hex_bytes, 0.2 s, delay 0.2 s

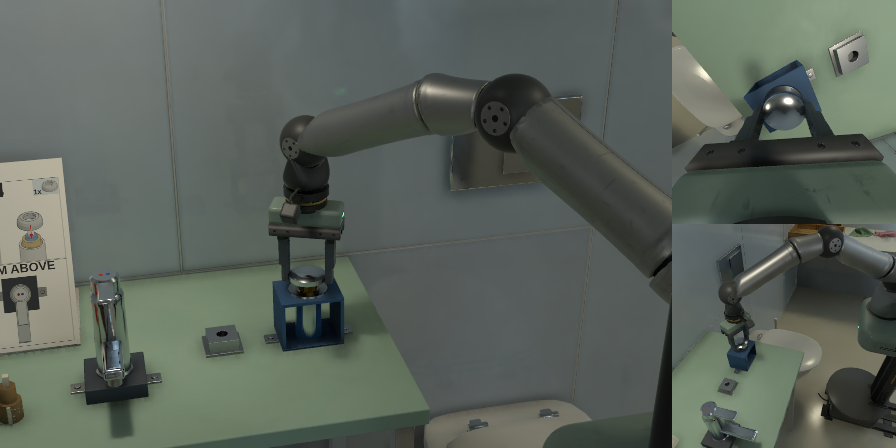R -47 784 1464, 0 100 0, -99 0 16, 58. Camera 898, 0 43 90, 100 0 0

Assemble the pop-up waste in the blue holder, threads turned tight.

7FF801804802803D2A979
